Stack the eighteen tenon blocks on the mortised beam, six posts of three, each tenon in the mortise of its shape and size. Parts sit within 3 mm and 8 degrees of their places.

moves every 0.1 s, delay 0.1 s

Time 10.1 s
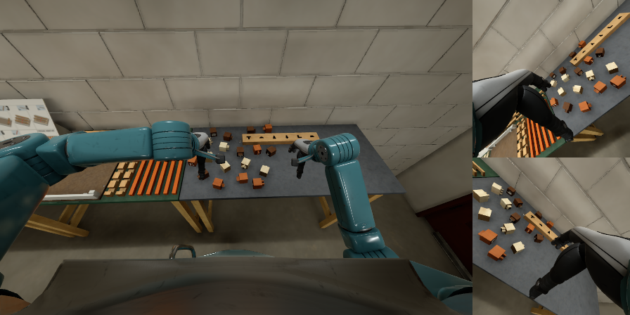C553 R558623335500600500499500600096t515488623i521606624m504606625e580611253 L477605324500600500501500400096t515512623i521394624m504394625e404565292

hold
B502498500
B506492501
B512483501
B519474502
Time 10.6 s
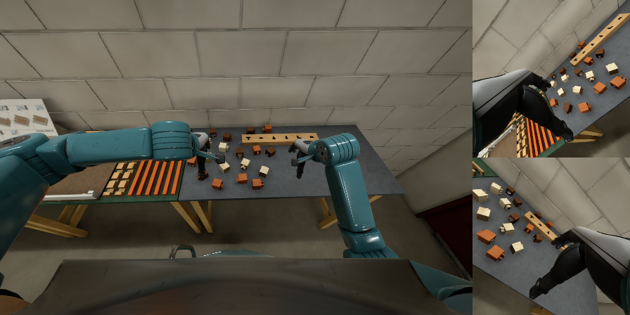C553 R558623336500600500499500600096t515488623i521606624m504606625e580611253 L477605324500600500501500400096t515512623i521394624m504394625e404565292

B524467502
B529460503
B533455503
B536451503
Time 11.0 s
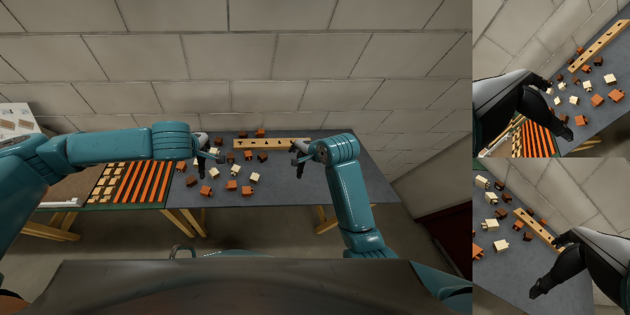C553 R558623336500600500499500600096t515488623i521606624m504606625e580611253 L477605324500600500501500400096t515512623i521394624m504394625e404565292

B538448503
B539447504
B540447504
B539448504
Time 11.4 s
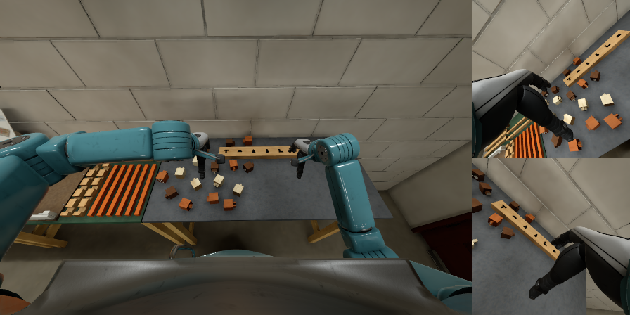C553 R558623335500600500499500600096t515488623i521606624m504606625e580611253 L477605324500600500501500400096t515512623i521394624m504394625e404565292

B537450503
B534453503
B530458503
B526464503
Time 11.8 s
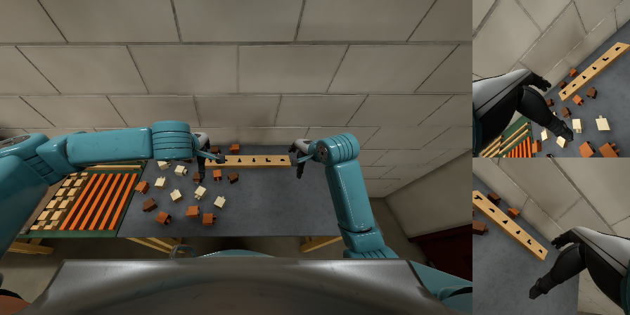C553 R558623335500600500499500600096t515488623i521606624m504606625e579611252 L477605324500600500501500400096t515512623i521394624m504394625e403565291

B521472502
B515480501
B509488501
hold
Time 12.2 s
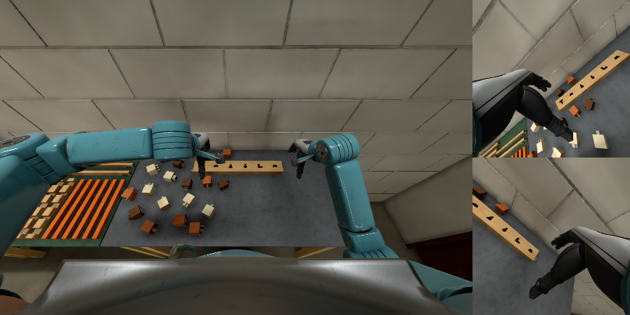C553 R558623335500600500499500600096t515488623i521606624m504606625e579611252 L477605324500600500501500400096t515512623i521394624m504394625e403564291

hold
hold
hold
hold
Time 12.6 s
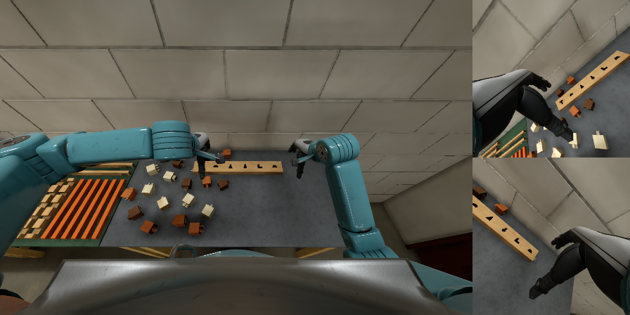C553 R558623336500600500499500600096t515488623i521606624m504606625e580611253 L477605324500600500501500400096t515512623i521394624m504394625e404565292

hold
hold
hold
L500501500
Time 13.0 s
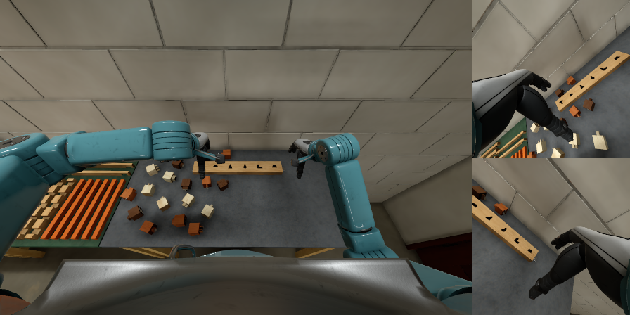C553 R558623335500600500499500600096t515488623i521606624m504606625e580611253 L477605324500600500501500400096t515512623i521394624m504394625e404565292

R500499500e500503503 L500504500e500504500
R500499500e500507505 L500508500e500508501
Re500510507 L500511500e500512501
Re500512509 L500513500e500514501
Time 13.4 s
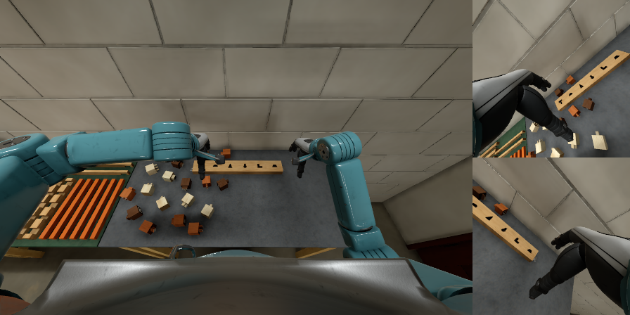C553 R558621335500600500499500600096t515488623i521606624m504606625e580611253 L477606324500600500501500400096t515512623i521394624m504394625e404564291

Re500514511 L500516500e500517501
R500499500e500515513 L500519500e500519502
Re500516515 L500520501e500521502
Re499516516 L500520500e500522502
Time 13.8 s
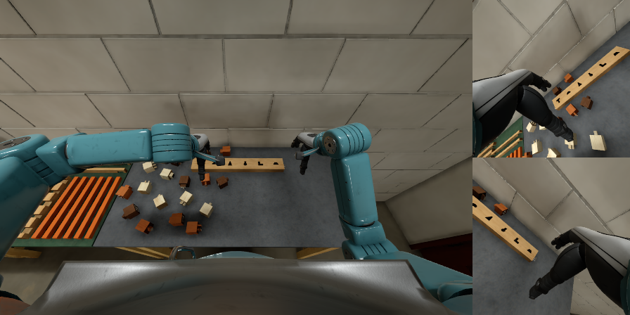C553 R558614334500600500499500600096t515488623i521606624m504606625e580609257 L477606323500600500501500400096t515512623i521394624m504394625e404564291

Re499516516 L500520500e500522502
Re499515516 L500520500e500521503
Re499514516 L500519500e500520503
R500501500e499512514 L500516500e500517502
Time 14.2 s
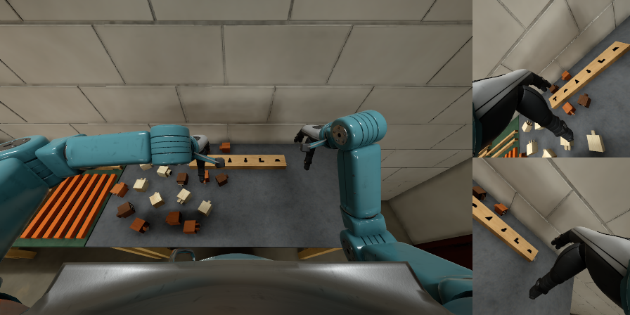C553 R558604333500600500499500600096t515488623i521606624m504606625e579607263 L477606322500600500501500400096t515512623i521394624m504394625e404565291

Re500509511 L500513500e500514502
Re500507509 L500510500e500511501
L500507500e500508501
hold
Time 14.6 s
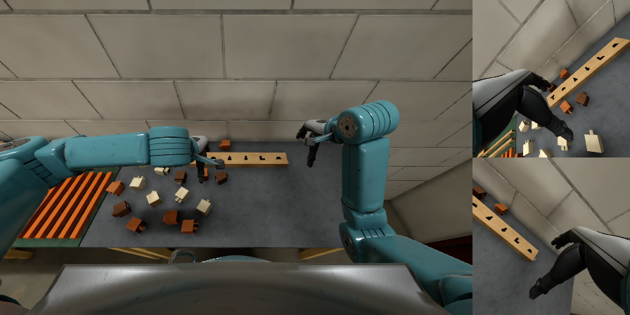C553 R558599332500600500499500600096t515488623i521606624m504606625e579606267 L477605321500600500501500400096t515512623i521394624m504394625e404565290

hold
hold
hold
L500501500
R500501500t500501501i500499501m500498500 Lt500499500i500501500m500502500
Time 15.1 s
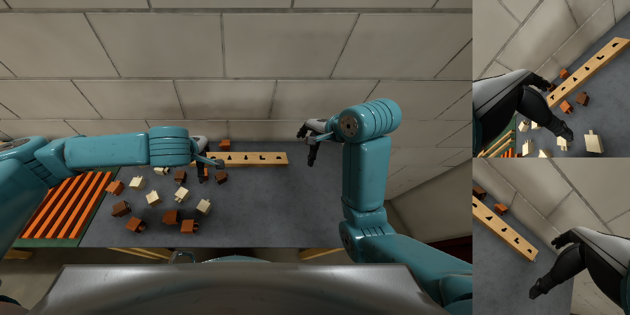C553 R558599332500600500499500600096t515488623i521606624m504606625e579606267 L477605321500600500501500400096t515512623i521394624m504394625e404565290

R495505498500497501500t500507501i500493501m500493500 L494504499500499501500t500493501i500507501m500507500
R489511495500494502500t500511501i500488501m500488500 L485508498500498502500t500489501i500512501m500512500
R482518492500487503500t500515501i500486501m500488500 L473514496500496506500t500485501i500514501m500512500
R476523489499479505500t500513500i500488500m500488500 L463520495499493511500t500487500i500512500m500512500
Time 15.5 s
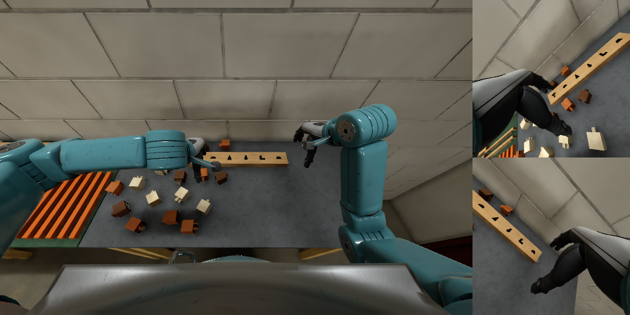C553 R555602330498600500493500600086t515496624i521596626m504597625e579607264 L472607320498600500503500400086t515504624i521404625m504403625e402566289

R473526488498473506500t500511500i500490500m500489500 L456524495498489515500i500506500m500507500
R472528488498470507500t500506500i500496500m500497500 L452527495498487518500t500493500i500504500e491503491
R471529488497468507500m500499500 L449528495497486519500t500497500i500501500e494502493
R471528488496468507500t500502500i500499500m500499500 L449528495496486520500m500501500
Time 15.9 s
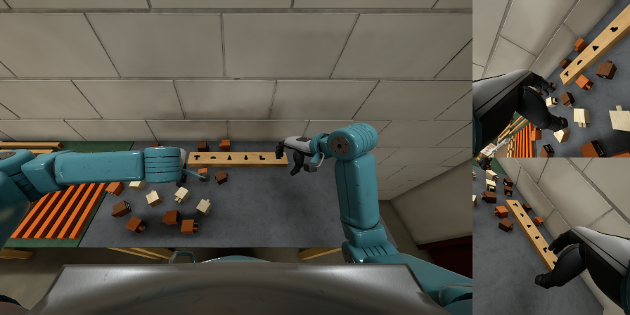C553 R543613325491599495454500589063t515509624i521585626m504587625e580610256 L452618318476597495519500402065t515492624i521413626m504411625e397568284

R471528489495468507500t500512500i500493500m500495500 L449528495494485520500t500489500i500506500m500504500
R470528489494468506500t500501500i500498500m500496500 L449529495493485520500t500499500i500501500m500501500
R471527489495470505500m500498500 L448529495492486519500t500498500i500501500m500501500
R472526489495474504500 L448530494492487518500t500505500i500499500m500502500e499505496
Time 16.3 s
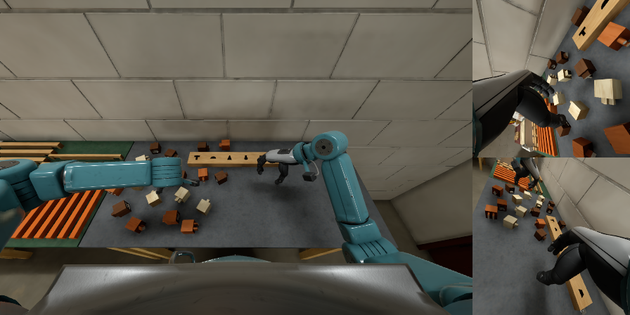C553 R530625319488598482419501558054t515514625i521582626m504584625e580610256 L430630315452585479540500408057t515487624i521416626m504413625e395570281

R477521491496482502500t500497500 L449530494492487516500t500503500i500501500e499504497
R484515494498489501500e499497507 L451530494492488514500e499506495
R491508497499495501500e505497504 L456528493493491511500e498507493
L463524493496494507500
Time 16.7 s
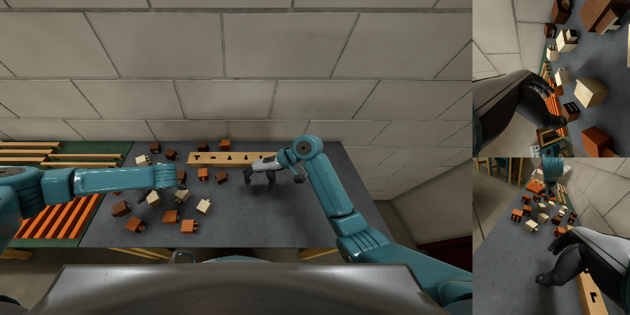C553 R522633316490596475407500537059t515510624i521583626m504584625e578609260 L408642311440569459556499417060t515490624i521416626m504415625e395573279

L473517495498497504500
R500500500 L483511497499499502500
L492506498
hold
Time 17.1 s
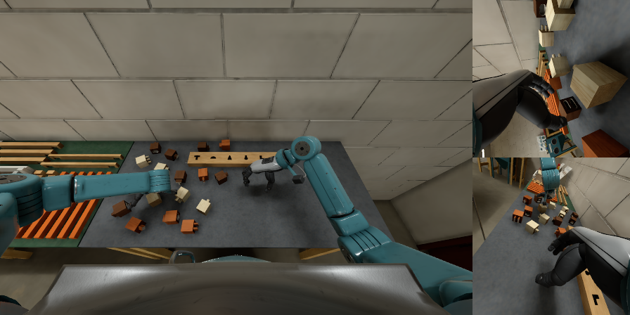C553 R521633316490596474407500537059t515510624i521583626m504584625e579609261 L397648309439564454560500420059t515490624i521416626m504415625e393575276

hold
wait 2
L496505497t500496500i500504500m500505500
L491511493t500495500i500505500
L488515490m500505500
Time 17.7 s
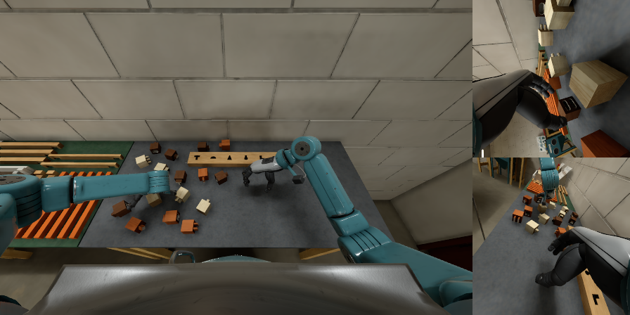C553 R521633316490596474407500537059t515510624i521583626m504584625e578609261 L397649308439564454560500420058t515490624i521417626m504416625e393575276

L488516490t500496500i500505500m500505500
L489514492t500496500i500505500m500505500
L492510494t500496500i500505500m500505500
L495506496t500496500i500506500m500505500
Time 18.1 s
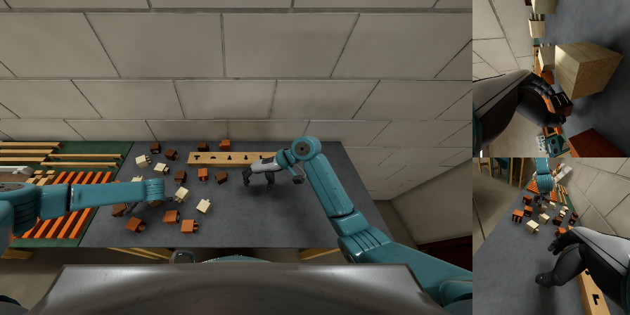C553 R521633316490596474407500537059t515510624i521583626m504584625e578609261 L391656304438564454560500420045t515484624i521424626m504424625e391577272

Lt500496500i500506500m500505500
Lt500496500i500506500m500505500
L501499500t500501500i500501500m500505500
L501496500t500495499i500504499m500501499
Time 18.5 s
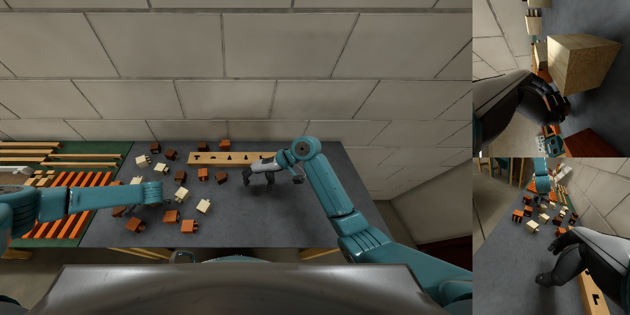C553 R521633316490596474407500537059t515510624i521583626m504584625e578609261 L390657303438564454560500420038t515481625i521429626m504428626e391577272

L500492500t501484496i500510497m500504498
L500487500t502473493i500515495m500506497
L500483501t502473493i499516496m500508498
L500483501i499517495
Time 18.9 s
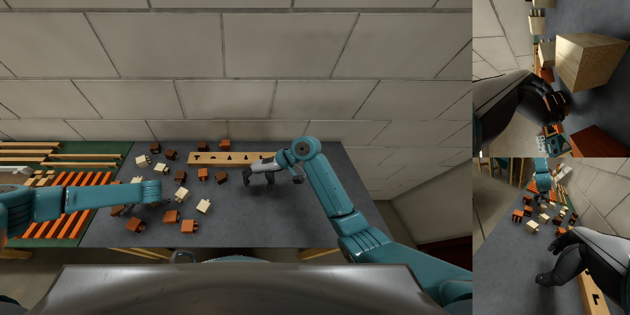C553 R521633316490596474407500537059t515510624i521583626m504584625e578609261 L391654303438564454560500420035t516480624i521430625m504429625e390576271

L500487500m500509497e495491501
L500493500m500509497
L500497500
hold
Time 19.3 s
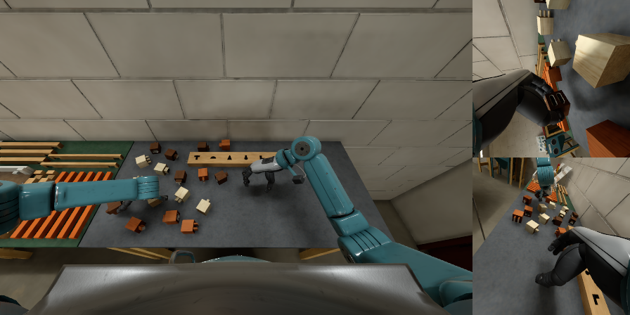C553 R521633316490596474407500537059t515510624i521583626m504584625e578609261 L391648304439564454560500420035t516479624i521430625m504430625e388572271

hold
L507492501501500499500
L516483501502502497500
L530476502505505493500
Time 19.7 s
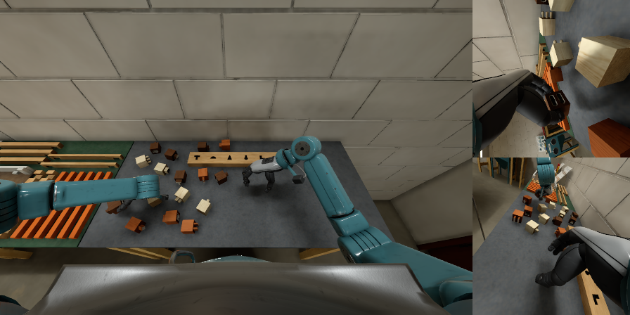C553 R521633316490596474407500537059t515510624i521583626m504584625e579609261 L393646304439566455559500420035t516479624i521430625m504430625e388572271

L542473503508508488500
L552474503510512482500
L557478503512514478500e494490499
L559483503512516474500
